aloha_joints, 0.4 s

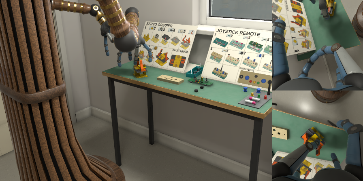R joints 11 20 -54 92 16 -103 -21, 560 45 91, 0 0 -100, 41 91 0, 75, tips 0 0 178, 95 0 179, 0 95 179, -94 0 179. L joints 76 59 -108 95 86 -49 39, 657 286 148, 26 -56 -79, -91 -43 0, 0, tips 0 8 162, 131 0 169, 0 -8 162, -131 0 169. Torso joints 491. Base. Camera -637 -1315 629, 61 70 -37, 74 -67 -6
[1.320, 1.031, -1.887, 1.652, 1.502, -0.852, 0.681, 0.00, 0.000, 0.008, 0.162, 0.131, 0.000, 0.169, 0.000, -0.008, 0.162, -0.131, 0.000, 0.169, 0.184, 0.349, -0.936, 1.607, 0.283, -1.806, -0.362, 0.38, 0.000, 0.000, 0.178, 0.095, 0.000, 0.179, 0.000, 0.095, 0.179, -0.094, 0.000, 0.179, 0.491, 0.000, 0.000, 0.000]

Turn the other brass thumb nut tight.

[1.319, 1.030, -1.885, 1.648, 1.504, -0.853, 0.678, 0.00, 0.000, 0.007, 0.161, 0.131, 0.000, 0.168, 0.000, -0.006, 0.161, -0.131, 0.000, 0.169, 0.146, 0.326, -0.879, 1.585, 0.254, -1.785, -0.166, 0.38, 0.000, 0.000, 0.179, 0.095, 0.001, 0.179, 0.000, 0.094, 0.179, -0.095, 0.000, 0.178, 0.491, 0.000, 0.000, 0.000]
